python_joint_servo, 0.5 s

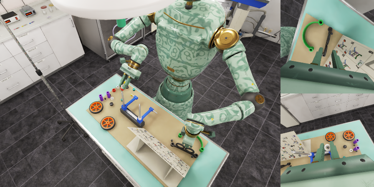R joints 66 26 -69 123 64 -126 -62, 516 -78 260, 72 0 -69, 1 -100 0, 18. L joints 55 56 -54 96 101 -114 -5, 482 366 128, -1 7 -100, 96 26 1, 30. Torso joints 299. Base. Camera 878 424 958, -44 -44 -78, -69 73 -2
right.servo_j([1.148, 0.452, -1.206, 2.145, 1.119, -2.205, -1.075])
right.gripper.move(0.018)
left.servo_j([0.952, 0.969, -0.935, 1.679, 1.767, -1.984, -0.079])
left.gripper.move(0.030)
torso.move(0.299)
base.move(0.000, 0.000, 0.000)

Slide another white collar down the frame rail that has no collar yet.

right.servo_j([1.164, 0.435, -1.209, 2.085, 1.075, -2.139, -1.126])
right.gripper.move(0.000)
